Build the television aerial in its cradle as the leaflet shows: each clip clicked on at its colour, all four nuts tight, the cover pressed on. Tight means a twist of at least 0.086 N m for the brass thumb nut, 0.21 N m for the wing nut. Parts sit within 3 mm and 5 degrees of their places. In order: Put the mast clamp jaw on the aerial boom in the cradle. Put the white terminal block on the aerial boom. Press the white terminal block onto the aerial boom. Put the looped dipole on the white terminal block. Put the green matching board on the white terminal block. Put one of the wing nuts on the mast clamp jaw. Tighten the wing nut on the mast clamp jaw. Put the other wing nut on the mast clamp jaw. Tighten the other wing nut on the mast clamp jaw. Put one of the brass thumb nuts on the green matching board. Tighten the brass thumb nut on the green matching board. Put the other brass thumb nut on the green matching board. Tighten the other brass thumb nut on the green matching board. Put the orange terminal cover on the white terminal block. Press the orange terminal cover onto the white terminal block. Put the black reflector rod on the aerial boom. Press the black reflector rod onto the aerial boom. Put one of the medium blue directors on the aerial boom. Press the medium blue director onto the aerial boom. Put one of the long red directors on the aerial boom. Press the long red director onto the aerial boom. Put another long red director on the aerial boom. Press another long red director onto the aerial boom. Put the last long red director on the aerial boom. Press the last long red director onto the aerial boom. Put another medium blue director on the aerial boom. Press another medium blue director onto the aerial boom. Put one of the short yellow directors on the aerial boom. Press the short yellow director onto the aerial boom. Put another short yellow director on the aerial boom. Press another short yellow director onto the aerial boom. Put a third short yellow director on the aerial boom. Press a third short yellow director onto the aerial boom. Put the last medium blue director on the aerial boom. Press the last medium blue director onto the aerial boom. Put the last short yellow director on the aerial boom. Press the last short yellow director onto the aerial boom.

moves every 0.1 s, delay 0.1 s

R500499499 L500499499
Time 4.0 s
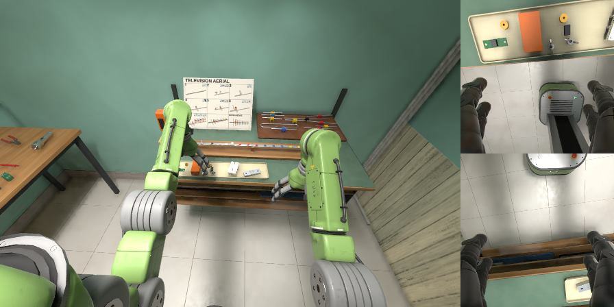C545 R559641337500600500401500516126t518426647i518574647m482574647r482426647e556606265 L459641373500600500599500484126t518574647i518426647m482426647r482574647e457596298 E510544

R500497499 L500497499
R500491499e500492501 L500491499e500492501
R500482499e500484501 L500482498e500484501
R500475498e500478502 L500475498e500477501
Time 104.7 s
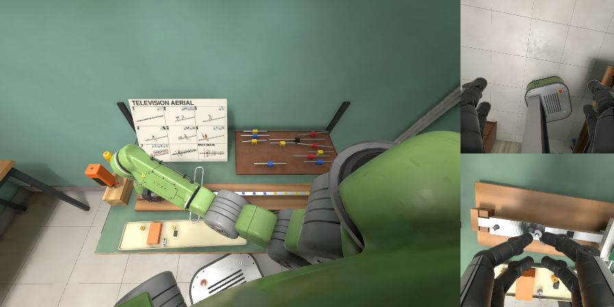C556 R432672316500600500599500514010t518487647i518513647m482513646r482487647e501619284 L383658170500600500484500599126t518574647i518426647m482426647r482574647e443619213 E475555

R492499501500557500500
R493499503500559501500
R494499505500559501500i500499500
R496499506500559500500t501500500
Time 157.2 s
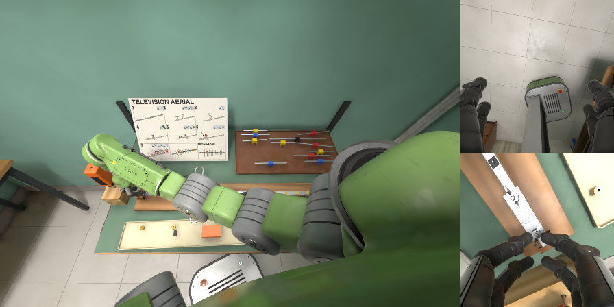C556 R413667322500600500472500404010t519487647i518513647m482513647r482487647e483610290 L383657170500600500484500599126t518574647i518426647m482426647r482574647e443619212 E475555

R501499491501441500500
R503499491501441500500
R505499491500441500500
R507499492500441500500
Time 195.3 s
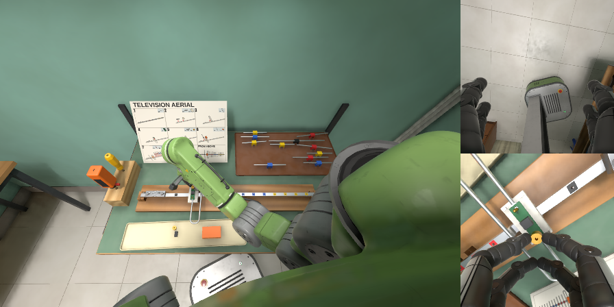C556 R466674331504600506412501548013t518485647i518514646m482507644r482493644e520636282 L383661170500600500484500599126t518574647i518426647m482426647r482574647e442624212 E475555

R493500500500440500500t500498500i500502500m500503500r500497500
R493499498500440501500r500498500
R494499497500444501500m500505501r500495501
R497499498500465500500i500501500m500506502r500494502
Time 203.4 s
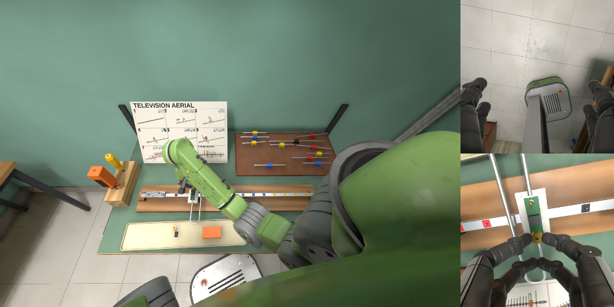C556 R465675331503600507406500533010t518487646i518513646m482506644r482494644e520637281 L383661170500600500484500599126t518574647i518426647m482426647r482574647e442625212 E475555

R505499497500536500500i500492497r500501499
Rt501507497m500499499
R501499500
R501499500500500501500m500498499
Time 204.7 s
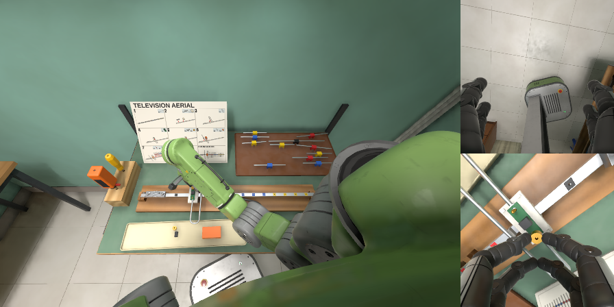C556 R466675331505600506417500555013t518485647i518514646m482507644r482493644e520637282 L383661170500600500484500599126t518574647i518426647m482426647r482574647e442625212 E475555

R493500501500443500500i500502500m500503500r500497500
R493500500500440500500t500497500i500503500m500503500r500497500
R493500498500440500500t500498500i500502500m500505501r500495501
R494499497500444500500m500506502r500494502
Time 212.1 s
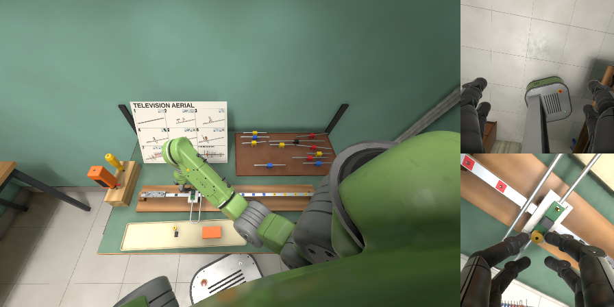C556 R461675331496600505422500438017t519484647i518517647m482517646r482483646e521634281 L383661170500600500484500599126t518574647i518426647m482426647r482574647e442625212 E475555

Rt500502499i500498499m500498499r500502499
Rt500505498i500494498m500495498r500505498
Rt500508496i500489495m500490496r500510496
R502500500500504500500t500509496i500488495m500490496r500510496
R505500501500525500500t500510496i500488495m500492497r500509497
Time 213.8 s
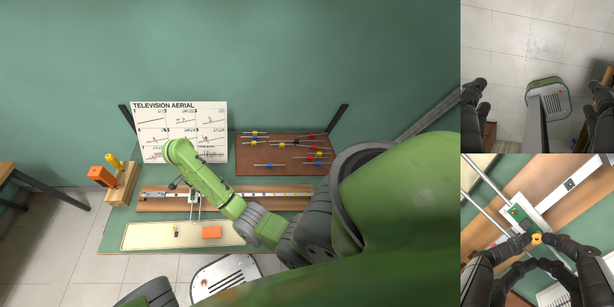C556 R466675331505600506421500561011t518486647i518513646m482508644r482493644e520637281 L383661170500600500484500599126t518574647i518426647m482426647r482574647e442625212 E475555

R501499500500495500500t500499500i500501500m500500499
R498499501500475500500t500499500i500501500m500501499r500499500
R495500502500454500500t500498500i500502500m500502500r500498500
R493500502500443500500t500498500i500502500m500503500r500497500
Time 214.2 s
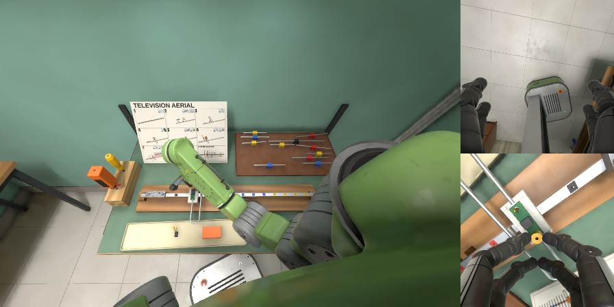C556 R465675331503600506408500540014t518485647i518515646m482508644r482492644e520636282 L383661170500600500484500599126t518574647i518426647m482426647r482574647e442625212 E475555

R493500500500440500500t500497500i500503500m500503500r500497500
R493500498500440500500i500502500
R494499497500444501500m500503501r500496501
R497499498500464501500m500505502r500494502
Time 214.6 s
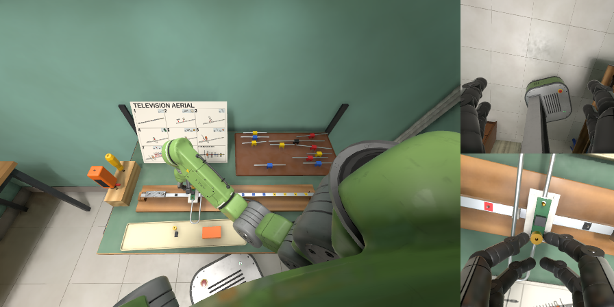C556 R461675331497600506410501456020t518482647i518517647m482511644r482489644e521635281 L383661170500600500484500599126t518574647i518426647m482426647r482574647e442625212 E475555

R500499499500486500500m500505502r500494502
Rm500505502r500495502e502495498
Ri500501500
hold
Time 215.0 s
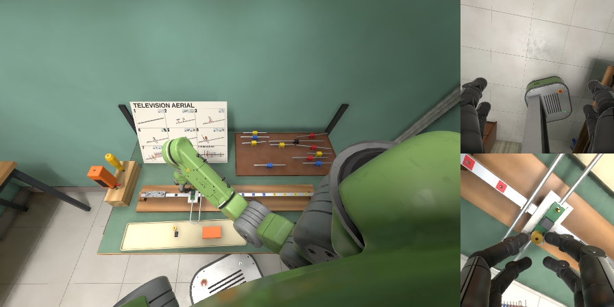C556 R461675331496600505422500437020t518482647i518518647m482516646r482484646e521634281 L383661170500600500484500599126t518574647i518426647m482426647r482574647e442625212 E475555

Rt500504500i500497500m500498500r500502500
Rt500506500i500495500m500495500r500505500
Ri500495500
Rt500503499i500496499m500496499r500504499
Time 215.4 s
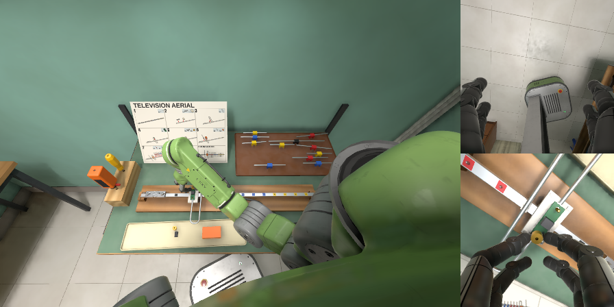C556 R461675331496600505422500438014t518485647i518515647m482514647r482486647e521634281 L383661170500600500484500599126t518574647i518426647m482426647r482574647e442625212 E475555

Rt500506497i500492497m500493497r500507497
Rt500508496i500489495m500491496r500509496
R502500500500505501500t500507497i500490496m500494497r500506497
R504499501500525501500t500508497i500489496m500495498r500505498
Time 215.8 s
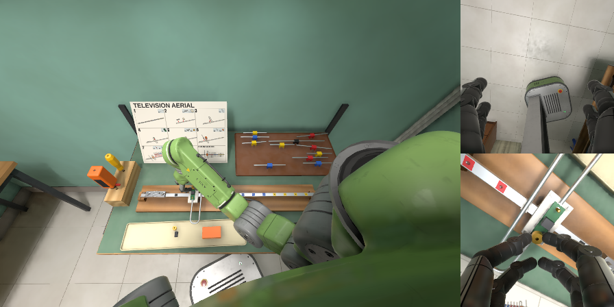C556 R461675331496600505420500440011t518486646i518514646m482507643r482493643e521634281 L383661170500600500484500599126t518574647i518426647m482426647r482574647e442625212 E475555

R507499502500547500500i500489495m500496498r500504498
R509500501500558500500t500510496i500487495m500494498r500506498
R509499500500560500500
R509499498500560500500
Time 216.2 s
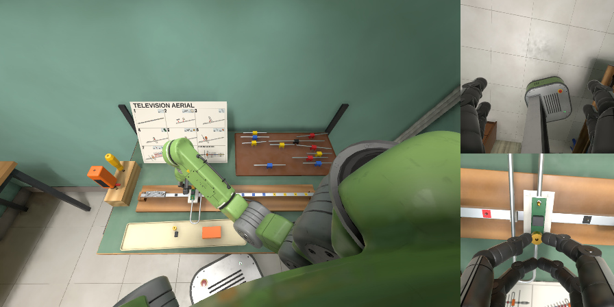C556 R464675331501600507401500511010t518487646i518513646m482506643r482494643e521636281 L383661170500600500484500599126t518574647i518426647m482426647r482574647e442625212 E475555

R508499497500556500500
R506499498500536500500t500508497i500489496m500496498r500504498
R503499499500514500500
Ri500490496m500497499r500503499
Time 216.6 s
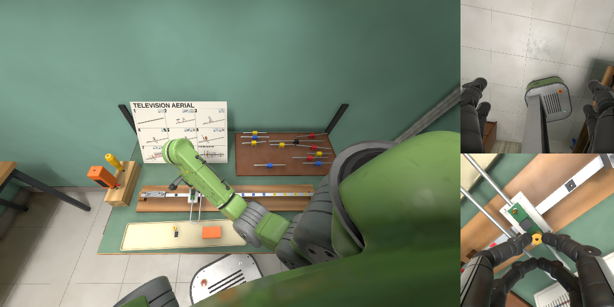C556 R466675331504600506421500561011t518487646i518513646m482506644r482494644e520637281 L383661170500600500484500599126t518574647i518426647m482426647r482574647e442625212 E475555

Rt500507497m500498499r500502499
Rt500505498i500493497
Rt500502500i500498500m500499500r500501500
R501500500500495500500t500499500i500501500m500501500r500499500
R498500501500475500500t500499500i500501500
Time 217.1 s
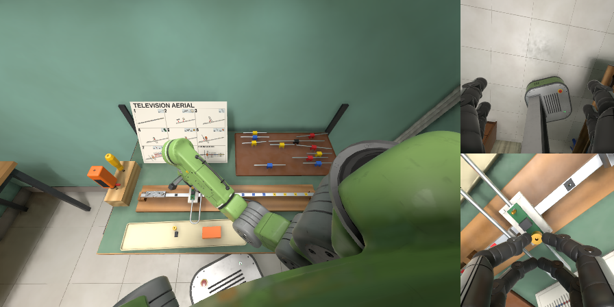C556 R466675331504600506419500559013t518486647i518514647m482507644r482493644e520637281 L383661170500600500484500599126t518574647i518426647m482426647r482574647e442625212 E475555

R495500502500454500500t500498500i500502500m500502500r500498500
R494500502500443500500t500498500i500502500m500503500r500497500
R493499500500440500500t500497500i500503500m500503500r500497500
R493499498500440500500i500502500m500505501r500495501
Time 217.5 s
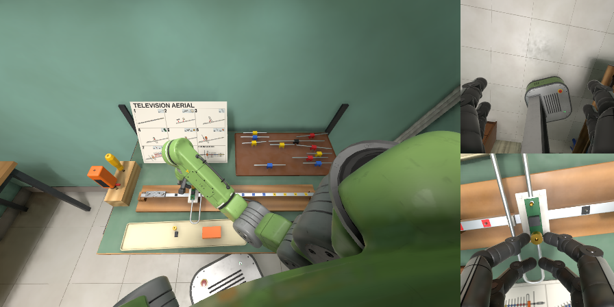C556 R463675332500600507400501498017t518483647i518516647m482509644r482491644e521636281 L383661170500600500484500599126t518574647i518426647m482426647r482574647e442625212 E475555

R494499497500444500500t500499500m500506502r500494502
R497500498500464500500m500506502r500494502
R500500499500486501500m500505502
R501499500r500497501
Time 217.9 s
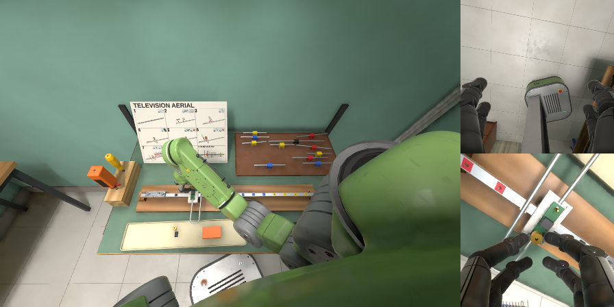C556 R461675331496600505422500438020t518482647i518518647m482516646r482484646e521635281 L383661170500600500484500599126t518574647i518426647m482426647r482574647e442625212 E475555

hold
Rt500504499i500497500m500498500r500501500
Rt500506499i500495500m500495500r500504500
hold
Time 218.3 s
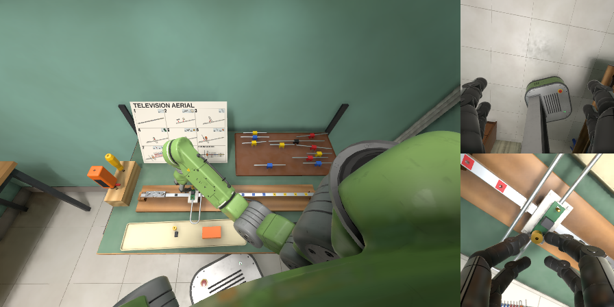C556 R461675331495600505422500438015t518485646i518516647m482515647r482484646e521635281 L383661170500600500484500599126t518574647i518426647m482426647r482574647e442625212 E475555

Rt500502499i500497499m500497499r500502499
Rt500505498i500493497m500494497r500506498
R501500499500501500500t500508497i500488495m500490495r500510496
R502500500500505500500i500488495m500490496r500510496
R504499501500525500500t501509497i500488495m500492497r500508497
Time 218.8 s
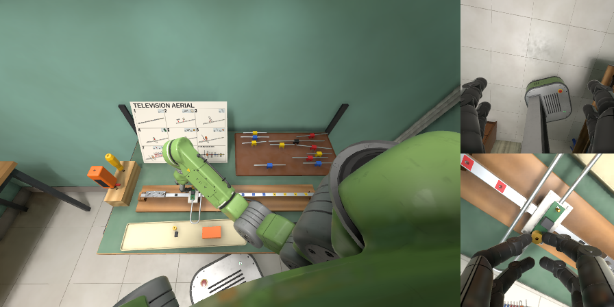C556 R461675331496600505421500439011t518487646i518513646m482507643r482492644e521635281 L383661170500600500484500599126t518574647i518426647m482426647r482574647e442625212 E475555

R507499502500547500500
R509499502500557500500
R510499500500559500500
R509499498500560500500
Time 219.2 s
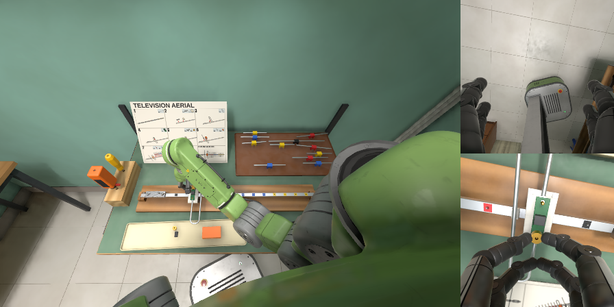C556 R463675332499600507401500489010t519487646i518513646m482506643r482493644e521636281 L383661170500600500484500599126t518574647i518426647m482426647r482574647e442625212 E475555

R508500497500557500500i500489496m500496499r500504498
R505500497500536500500t500508497m500497499
R503499499500514500500i500491497r500503499
Rt500507497m500497499
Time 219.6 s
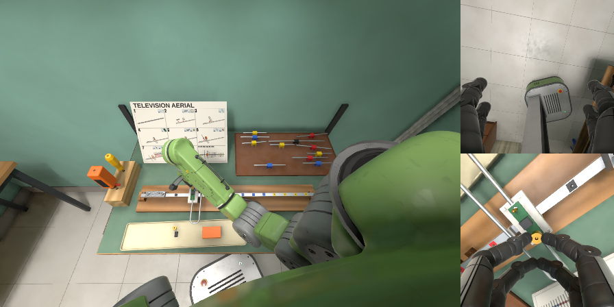C556 R466675331505600505421500561010t519487646i518513646m482506644r482493644e520637282 L383661170500600500484500599126t518574647i518426647m482426647r482574647e442625212 E475555

Rm500498499r500502499
Rt500505498i500493497m500499499r500502499
R500499500500499500500t500502500i500498500m500499500r500501500
R500500500500495500500t500499500i500501500m500501500r500499500
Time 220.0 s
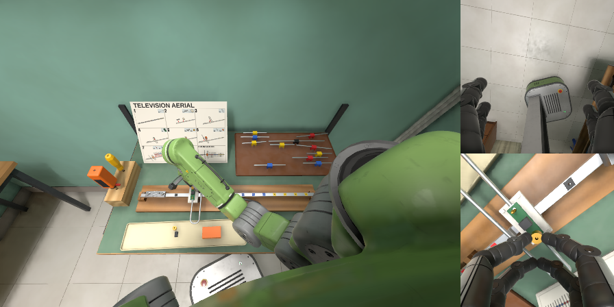C556 R466675331505600505421501561011t519486647i518513646m482506644r482493644e520637282 L383661170500600500484500599126t518574647i518426647m482426647r482574647e442625212 E475555

R498500501500475500500t500499500i500502500m500501500
R495500502500454500500t500499500i500502500m500502500r500498500
R493500501500443500500t500498500i500503500m500503500r500497500
R493499500500440501500t500497500i500503500m500503500r500497500
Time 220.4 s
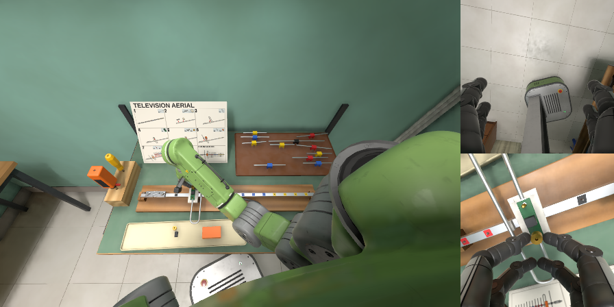C556 R464675332501600507400501509016t519484647i518516647m482508644r482491644e520636282 L383661170500600500484500599126t518574647i518426647m482426647r482574647e442625212 E475555

R493499498500439501500t500497499i500502500
R494499497500444500500t500499500m500504501r500497501
R497499498501465500500m500506502r500495502
R500500499500487500500m500506502r500495502
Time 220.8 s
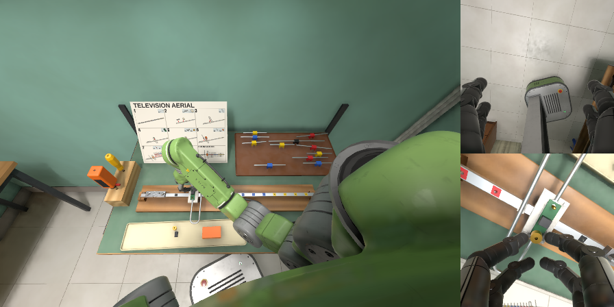C556 R461675331496600506420500440020t519482647i518518647m482512645r482487645e521635281 L383661170500600500484500599126t518574647i518426647m482426647r482574647e442625212 E475555

Rm500505502r500496502e502495498
Rr500497501
Ri500501500m500502501
Rt500504499i500497500m500498500r500503500
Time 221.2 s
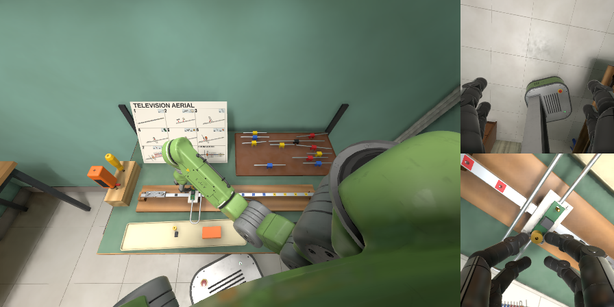C556 R461675331496600505422500438020t519482647i518518647m482517646r482483647e521634281 L383661170500600500484500599126t518574647i518426647m482426647r482574647e442625212 E475555

Rt500506500i500495500m500496500r500505500
Rt500505500
Rt500503499i500496499m500496499r500504499
Rt500505497i500492497m500492497r500507497
Rt500507496i500489495m500491496r500509496
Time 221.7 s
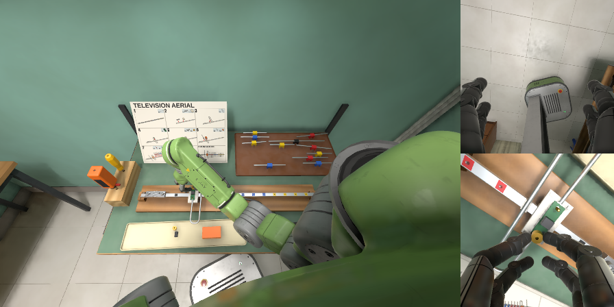C556 R461675331496600505421500438013t519486647i518515647m482513646r482488646e521634281 L383661170500600500484500599126t518574647i518426647m482426647r482574647e442625212 E475555

R502499500500504501500r500508496
R505499501500525501500t500507497i500489495m500495498
R508499502500547500500t500509497i500488495m500494498r500505498
R509499501500557500500r500505498
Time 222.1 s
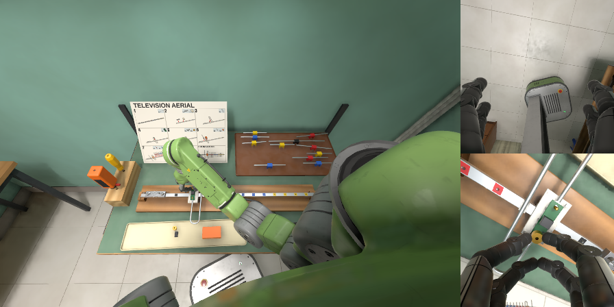C556 R462675331497600506409500459011t518486646i518514646m482507643r482494643e521635281 L383661170500600500484500599126t518574647i518426647m482426647r482574647e442624212 E475555

R509499500500560500500
R509499498500560500500
R508499497500556500500
R505499498500536500500
